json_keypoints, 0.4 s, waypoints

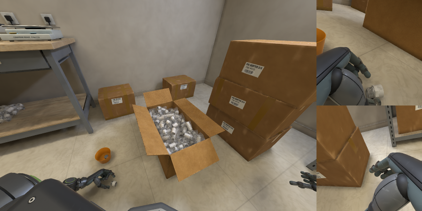R 626 -567 324, 51 59 -63, 67 -73 -15, 114, tips 18 -13 147, 25 124 148, 5 125 149, -15 125 145, -33 123 122. L 302 484 43, 13 -76 -64, -98 -17 0, 33, tips 18 -21 148, 18 -91 149, 7 -52 89, -12 -48 79, -25 -46 71. Camera 133 33 955, 76 31 -57, 37 -93 0
{"right": {"points": [565.1, -638.1, 399.1, 581.2, -518.0, 334.1, 670.6, -616.0, 313.7], "thumb": [17.8, -12.6, 147.0], "index": [25.1, 124.1, 148.4], "middle": [4.7, 124.6, 149.1], "ring": [-14.9, 125.1, 144.7], "little": [-33.4, 122.9, 122.4]}, "left": {"points": [286.1, 574.9, 119.9, 275.7, 479.7, 43.0, 327.9, 488.9, 42.8], "thumb": [17.9, -20.6, 148.1], "index": [18.2, -91.1, 149.0], "middle": [7.3, -51.5, 88.5], "ring": [-11.5, -48.1, 78.9], "little": [-25.4, -46.1, 70.9]}}

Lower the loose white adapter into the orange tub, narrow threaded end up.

{"right": {"points": [565.0, -638.2, 399.0, 581.1, -518.2, 334.0, 670.5, -616.2, 313.7]}, "left": {"points": [287.5, 572.6, 99.4, 276.9, 477.8, 21.9, 329.0, 487.1, 21.6], "index": [18.2, -91.4, 149.1], "middle": [7.3, -51.6, 88.8], "ring": [-11.6, -48.2, 79.0], "little": [-25.2, -46.0, 70.8]}}
